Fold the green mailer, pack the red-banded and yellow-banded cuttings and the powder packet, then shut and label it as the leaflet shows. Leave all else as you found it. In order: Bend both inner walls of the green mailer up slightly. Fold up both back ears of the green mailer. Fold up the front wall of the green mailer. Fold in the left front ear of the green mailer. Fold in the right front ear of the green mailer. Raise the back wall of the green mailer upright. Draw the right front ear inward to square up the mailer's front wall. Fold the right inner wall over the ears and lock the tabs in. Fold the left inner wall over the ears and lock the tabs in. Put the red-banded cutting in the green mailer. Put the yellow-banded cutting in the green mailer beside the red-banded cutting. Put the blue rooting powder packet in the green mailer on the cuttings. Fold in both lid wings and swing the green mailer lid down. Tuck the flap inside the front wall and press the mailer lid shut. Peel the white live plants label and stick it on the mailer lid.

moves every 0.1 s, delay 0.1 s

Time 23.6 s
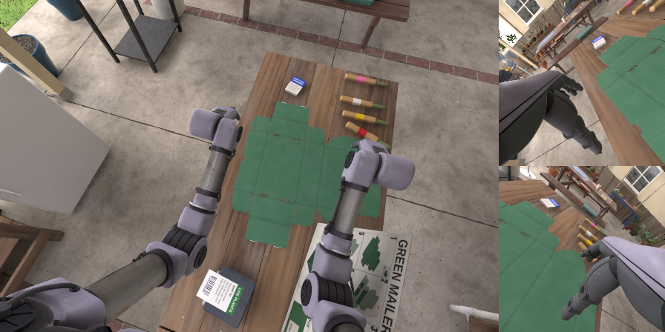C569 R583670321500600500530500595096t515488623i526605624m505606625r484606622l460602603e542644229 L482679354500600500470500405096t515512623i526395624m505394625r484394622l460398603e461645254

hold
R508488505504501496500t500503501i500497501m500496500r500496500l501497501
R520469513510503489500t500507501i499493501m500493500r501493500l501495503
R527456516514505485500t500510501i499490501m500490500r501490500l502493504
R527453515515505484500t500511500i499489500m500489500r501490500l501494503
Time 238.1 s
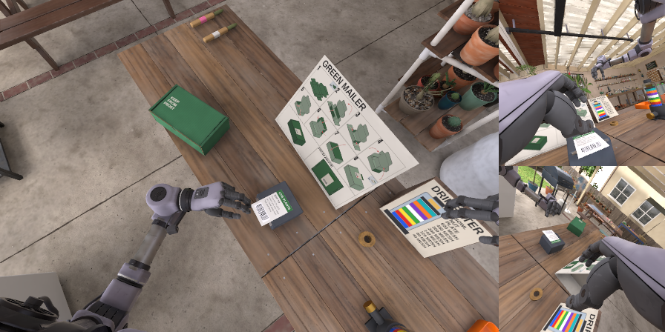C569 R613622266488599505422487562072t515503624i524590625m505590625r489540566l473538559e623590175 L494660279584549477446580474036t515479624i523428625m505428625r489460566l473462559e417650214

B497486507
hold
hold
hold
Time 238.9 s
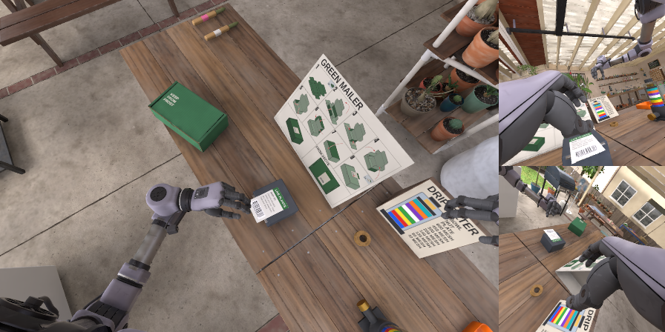C569 R613622266488599505423487562072t515503624i524590625m505590625r489540566l473538559e625590175 L494661279584549477446580474036t515479624i523428625m505428625r489460566l473462559e418650212

L502554503500499500500
L508545505
L512529507
L515513508
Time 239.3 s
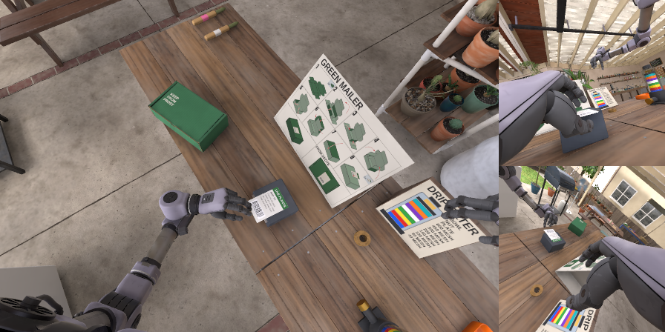C569 R613622266488599505423487562072t515503624i524590625m505590625r489540566l473538559e625590175 L495682281584549478447580473036t515479624i523428625m505428625r489460566l473462559e424651217

L517504509
L519501509t500499500i500502500m500502500
L512500505t500495500i500505500m500505500
Lm500505500
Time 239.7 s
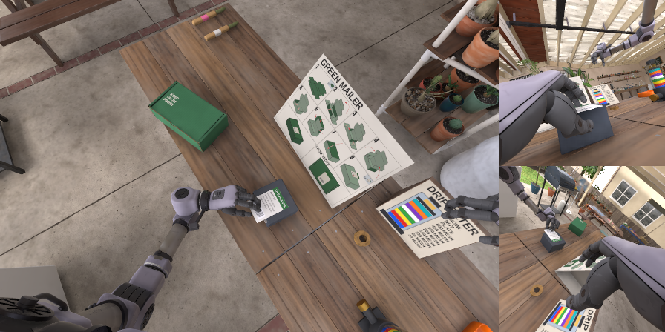C569 R613622266488599505423487562072t515503624i524590625m505590625r489540566l473538559e625590175 L503684284584549478446580473035t515479624i523429625m505429625r489460566l473462559e431653221

L499500500i500505500m500505500
Lt500496500i500505500m500505500
Lt500496500i500505500m500505500
Lt500496500i499505500m500505500
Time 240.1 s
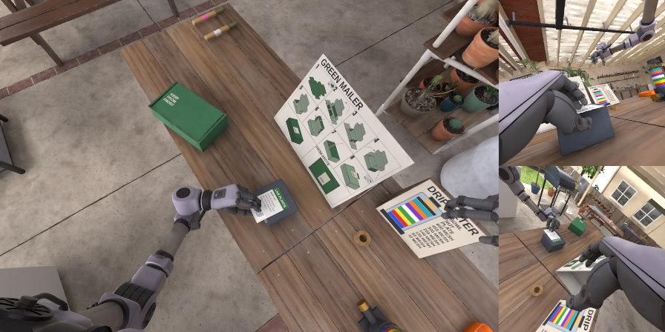C569 R613622266488599505423487562072t515503624i524590625m505590625r489540566l473538559e625590175 L503684285584550478446580473023t515473624i522435625m505435625r489460566l473462559e431653222

Lt500496500i499505500m500502500
Lt500496500i499505500m500500499
Lt500496500i499506500m500500499
Lt500496500i499506500
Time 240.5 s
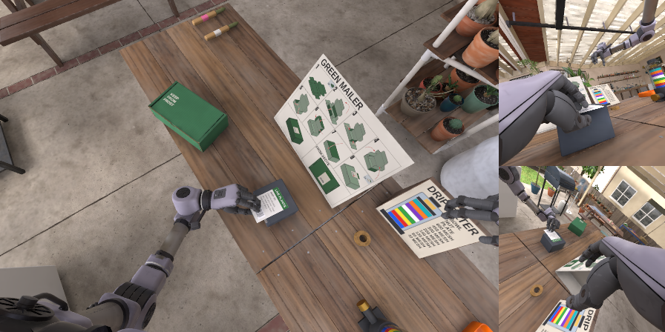C569 R613622266488599505423487562072t515503624i524590625m505590625r489540566l473538559e625590175 L503684285584549478446580473015t515468624i521441626m505436625r489460566l473462559e431653222

Lt500496500i499506500
Lt500496500i499506499
Lt500495500i500501499
Lt500495500
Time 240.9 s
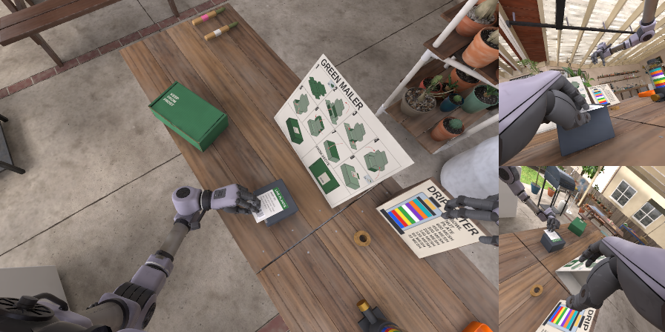C569 R613622266488599505423487562072t515503624i524590625m505590625r489540566l473538559e625590175 L503684285584549478446580473008t515464624i521446626m505436625r489460566l473462559e431653222

Lt500495500
Lt500495500
Lt500497499i500503499m500501500
Lt500493497i500506498m500504499r500499499l500500499
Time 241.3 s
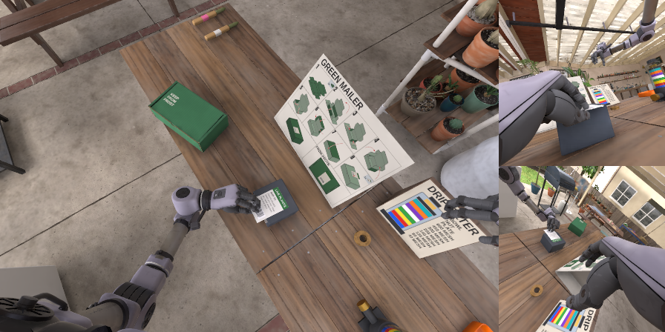C569 R613622266488599505423487562072t515503624i524590625m505590625r489540566l473538559e625590175 L503684285584550478446580473006t515461625i521444626m505436625r489460566l473462559e431653222

Lt501488495i499509497m500506498r500500497l500500497
Lt501487495m500507498
Lt501489496i499509497r500500497
Lm500506497r500500497l500500498
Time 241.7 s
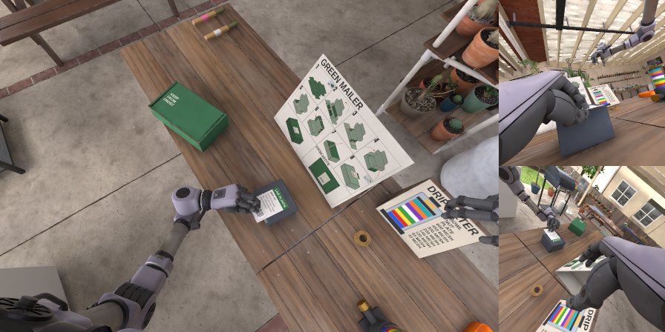C569 R613622266488599505423487562072t515503624i524590625m505590625r489540566l473538559e625590175 L503684285584549478446580473001t516457623i521445626m505437625r489460563l473462556e431653222

Ll500500498
Lr500500497l500500498
L500501500r500499497l500499498
L500495500t501491496l500499498
L500487500
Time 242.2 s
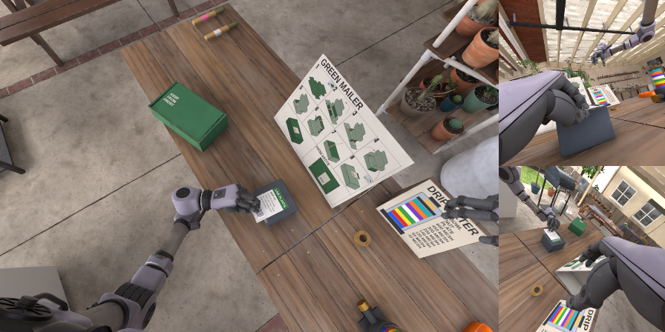C569 R613622266488599505423487562072t515503624i524590625m505590625r489540566l473538559e625590175 L503683285584549478446580473000t515457623i521445625m505439624r489460559l473461554e431653222

L498477499i499510496m500502500r500499498l500499498
L494468497t501493498i499509497m500499501
L487466494t500495499i499507497
L482468491r500499499l500499499
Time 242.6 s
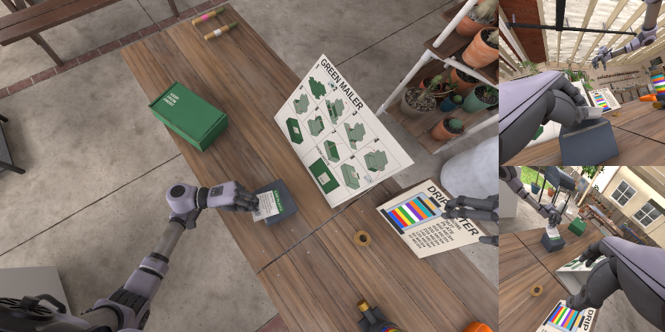C569 R613622266488599505423487562072t515503624i524590625m505590625r489540566l473538559e625590175 L501672284584550478446580473000t515457623i521447625m505441624r488458556l472460551e429652218

L479468490t501493498m500501500
L483472494t502492497i499507497m500502499
L498485513500496499500t502491496m500503499r500499500
L515500534500492499500i499509497
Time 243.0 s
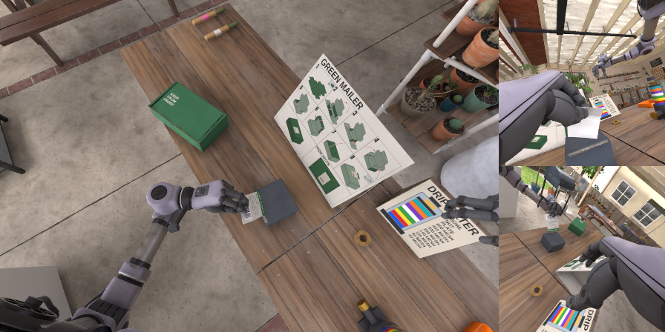C569 R613622266487599505423487562072t515503624i524590625m505590625r489540566l473538559e625590175 L494660281584550479446579473000t515456623i521447625m505440624r488458556l472459551e418650213

L525505545500490500500t502493498i499508498m500502500
L526505545500490500500t502494498m500501500
L526503544500491500500t502492498i499507497
L528501544501491500500t502490496i499508496m500502499
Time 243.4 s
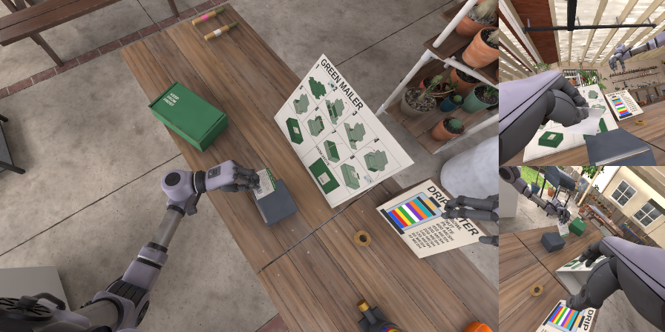C569 R613622266488599505423487562072t515503624i524590625m505590625r489540566l473538559e625590175 L504662300586549490451580465000t515457623i521448626m505441624r488457556l472459551e428652223

L528499542501492500500t502489496
L530497541500492500500i499509496m500503499
L532494541500492501500
L531492537500493501500
